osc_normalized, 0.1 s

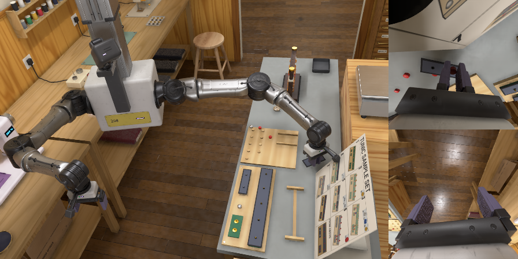R 576 -72 237, 0 0 -100, 0 -100 0, 94. L 292 821 47, 0 0 -100, 41 -91 0, 15. Base. Camera 1348 426 1243, -74 -8 -66, 1 99 -12

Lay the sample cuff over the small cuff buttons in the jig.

[0.000, 0.000, 0.000, 0.000, 0.000, 0.000, -1.00, 0.024, -0.062, 0.035, 0.000, 0.000, 0.000, 0.78, 0.000, 0.000, 0.000]
